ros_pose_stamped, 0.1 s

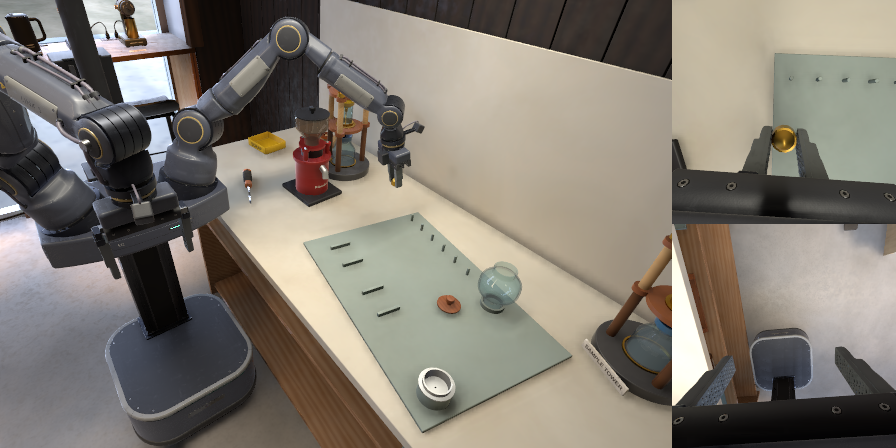R 511 -57 318, 0 0 -100, 0 -100 0, 110. L 384 659 172, 5 20 -98, 97 -25 0, 25. Base. Camera 1094 -131 781, -62 50 -60, 60 80 4
right_pose: {position: {x: 0.5106, y: -0.0572, z: 0.3179}, orientation: {x: 1.000, y: 0.000, z: -0.001, w: 0.001}}
right_gripper: {position: 0.1100}
left_pose: {position: {x: 0.3840, y: 0.6589, z: 0.1716}, orientation: {x: -0.787, y: -0.608, z: -0.081, w: 0.061}}
left_gripper: {position: 0.0254}
base: {forward: 0.0000, left: 0.0000, turn_left: 0.000}

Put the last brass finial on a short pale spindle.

right_pose: {position: {x: 0.5104, y: -0.0574, z: 0.3180}, orientation: {x: 1.000, y: 0.000, z: -0.001, w: 0.001}}
left_pose: {position: {x: 0.3404, y: 0.6811, z: 0.1983}, orientation: {x: -0.771, y: -0.629, z: -0.079, w: 0.063}}
left_gripper: {position: 0.0000}
